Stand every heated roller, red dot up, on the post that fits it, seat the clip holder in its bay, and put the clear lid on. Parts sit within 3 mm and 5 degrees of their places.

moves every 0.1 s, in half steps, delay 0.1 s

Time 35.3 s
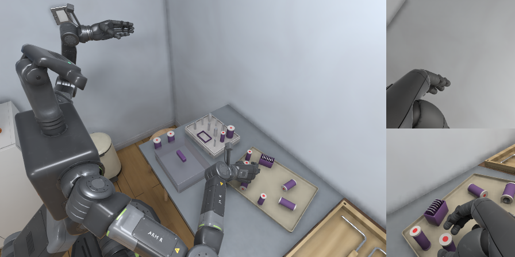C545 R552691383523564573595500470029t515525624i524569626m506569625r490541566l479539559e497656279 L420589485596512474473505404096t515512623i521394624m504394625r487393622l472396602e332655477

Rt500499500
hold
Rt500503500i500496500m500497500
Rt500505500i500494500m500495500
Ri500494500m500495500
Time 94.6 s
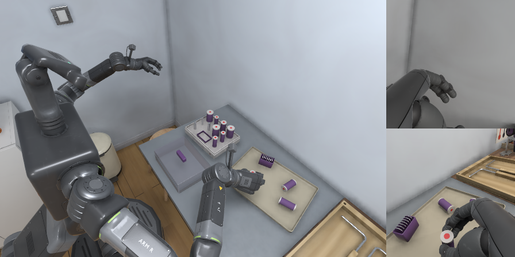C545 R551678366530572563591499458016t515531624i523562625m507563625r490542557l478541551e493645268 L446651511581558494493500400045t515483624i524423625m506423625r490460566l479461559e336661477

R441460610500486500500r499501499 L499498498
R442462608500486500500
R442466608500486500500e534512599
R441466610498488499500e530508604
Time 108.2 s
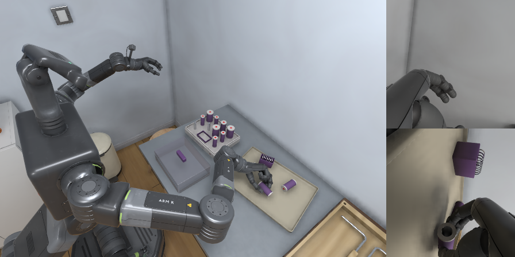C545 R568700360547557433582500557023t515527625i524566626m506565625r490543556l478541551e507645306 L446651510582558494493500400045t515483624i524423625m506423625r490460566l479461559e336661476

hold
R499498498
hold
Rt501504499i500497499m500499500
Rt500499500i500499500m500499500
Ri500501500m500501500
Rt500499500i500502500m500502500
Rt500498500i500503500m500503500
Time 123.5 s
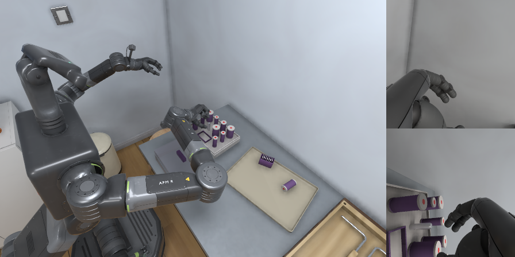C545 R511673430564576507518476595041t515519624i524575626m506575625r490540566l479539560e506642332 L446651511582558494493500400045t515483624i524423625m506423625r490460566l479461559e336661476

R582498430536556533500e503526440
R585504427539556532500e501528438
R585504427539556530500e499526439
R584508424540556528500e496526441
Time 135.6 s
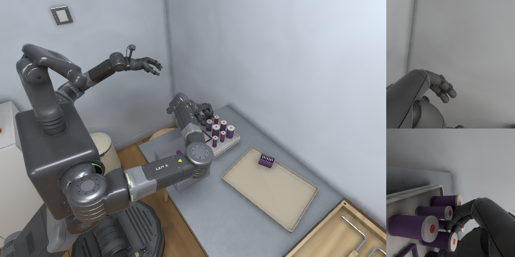C545 R513684442554581477540499592033t514523624i524570625m506571625r490542557l478541551e497645354 L446651511582558494493500400045t515483624i524423625m506423625r490460566l479461559e336661476

Rr500499504l501499504
Rr500500503
Rr500500502l501499503
Rr500500502
Rr500500502l501499503
Rr500500502
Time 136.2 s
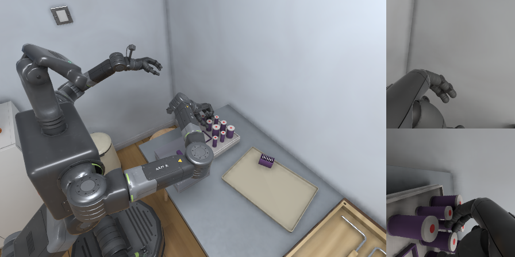C545 R513684442554581477540499592038t514520624i524573625m506573625r490540563l479539557e497645354 L446651511582557494493500400045t515483624i524423625m506423625r490460566l479461559e336661476

Rr500500502
R501490498r500500502l500501501e501488502
R501474498
R506456493504504501500
R517444484507512504500
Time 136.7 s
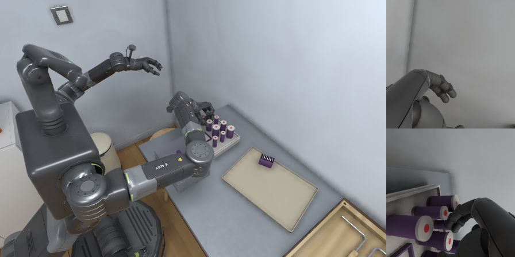C545 R514681442554581477540499592038t514520624i524573625m506573625r490540566l479539559e498643354 L446651511582558494493500400045t515483624i524423625m506423625r490460566l479461559e336661476

R538444469517524507500t501494500i500505500m500505500
R561454453526538510500t501489500i500511500m500511500
R580474440534550512500t500484500i500516500m500516500
R590488432538556513500t500487500i500513500m500513500e521512448
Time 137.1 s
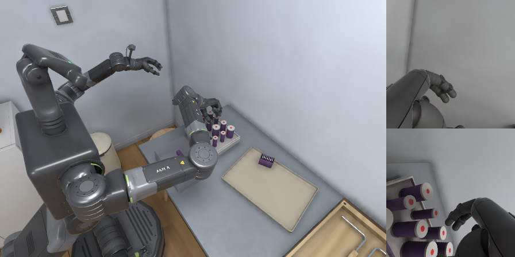C545 R522672435545587479558490581052t515513624i524580626m506581626r490540566l479539559e500640349 L446651511582557494493500400045t515483624i524423625m506423625r490460566l479461559e336661476

R593500429540560513500e517516447
R593504429540560513500e515520448
R591514428542560514500e510526451
R591518428540558513500 L499498498
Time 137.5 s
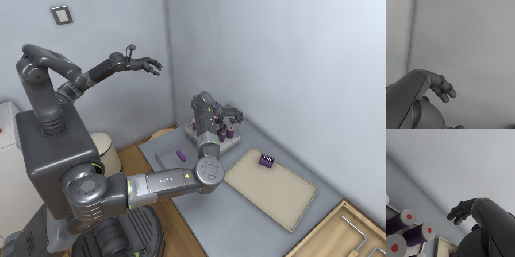C545 R540672422529595489586479547073t515503624i524591625m506591626r490540566l479539559e504643338 L446651511582557494493500400045t515483624i524423625m506423625r490460566l479461559e336661476

R594520427540560513500
R592524426540558513500
R592528426540560513500
R590532426542560514500e502520471
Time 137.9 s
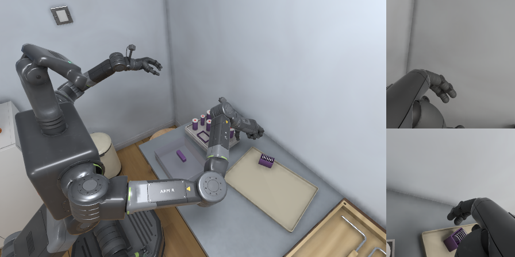C545 R558677409518598507598482503073t515503624i524591625m506591626r490540566l479539559e505649330 L446651511582557494493500400045t515483624i524423625m506423625r490460566l479461559e336661476

R584534432538556513500e500514479
R576534437534550512500
R558530450526538510500
R539522465519528506500
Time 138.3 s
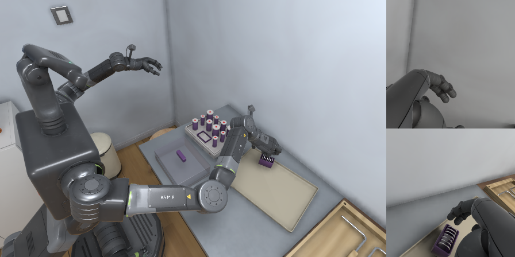C545 R575684397515596525593496463073t515503624i524591625m506591626r490540566l479539559e505652325 L446651511582557494493500400045t515483624i524423625m506423625r490460566l479461559e336661476

R520514481512516501500
R509506492
hold
hold
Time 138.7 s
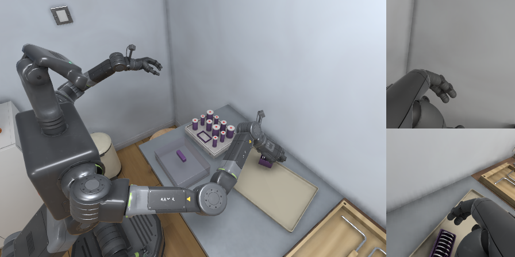C545 R579687393516594531589500454073t515503624i524591625m506591626r490540566l479539559e505654324 L446651511582558494493500400045t515483624i524423625m506423625r490460566l479461559e336661476

hold
hold
hold
R498498499
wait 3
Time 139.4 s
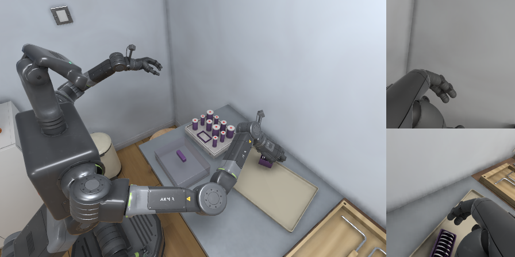C545 R579687394516594531589500454073t515503624i524591625m506591626r490540566l479539559e505654324 L446651511582558494493500400045t515483624i524423625m506423625r490460566l479461559e336661476

R499506498499502502500
R499518496
R499530498
R499536498t500503500i500498500m500497500
R499534498t500504500i500499500m500498500
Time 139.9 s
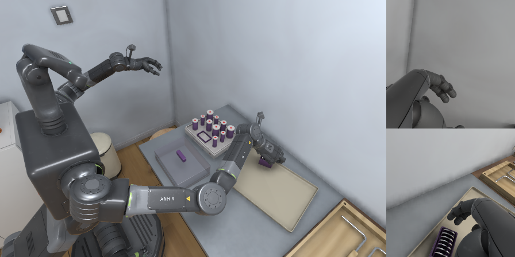C545 R579691394515594530589500453073t515503624i524591625m506591626r490540566l479539559e504656325 L446651511582558494493500400045t515483624i524423625m506423625r490460566l479461559e336661476

R499526496t500508500i500496500m500496499r500501498l500500498
Rt500501500i500499500m500499500r500501500l500499500
R499504498i500499500r500500501l500500501
R501498498r500500501
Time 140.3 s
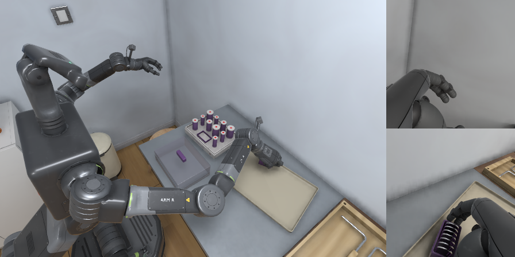C545 R578696393515594530589500453064t515508624i524588625m506588625r490541565l479539558e504658325 L446651511582558494493500400045t515483624i524423625m506423625r490460566l479461559e336661476

Rt500504500i500495500m500495500
hold
Ri500495500m500495500
Rt500504500i500495500m500495500
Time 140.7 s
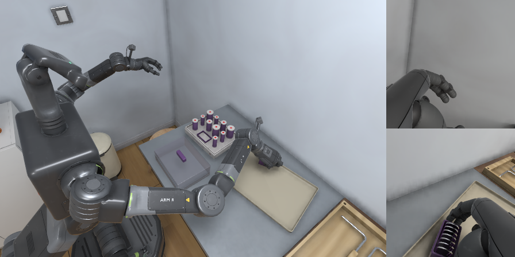C545 R579697393515594530589500453060t515509624i524584625m506585625r490541566l478539560e504658325 L446651511582558494493500400045t515483624i524423625m506423625r490460566l479461559e336661476

Rt500501500i500499500m500499500
Rt500505500i500498500m500498500r500500499l500500499
Rt500510499i500497500m500497499r500500497l501500497
Rt501513499i499495500m500495499
Rt501511499r500500497l501501497
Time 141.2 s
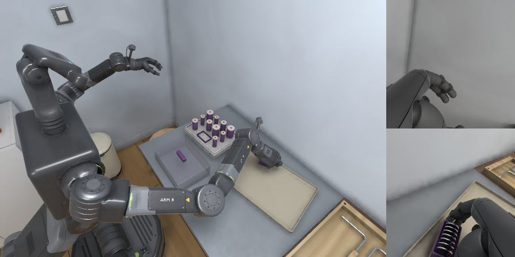C545 R579697393515594530589500453056t515511624i524583626m506583625r490541564l479539558e504658325 L446651511582558494493500400045t515483624i524423625m506423625r490460566l479461559e336661476

Rt501512499i499493499m500493499r500500497l501500497
hold
Rr500500497l500500498
hold
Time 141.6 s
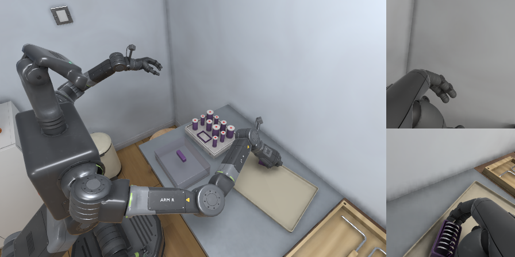C545 R579697393515594530589500453055t515512624i523582625m506582625r490540561l479539555e504658325 L446651511582558494493500400045t515483624i524423625m506423625r490460566l479461559e336661476

R499496498r500501497l500500498
R494484500500502500500
R486470504t500512499i500494500r500501497l500501498
R469452514500506500500
R447440524500508500500e505482512
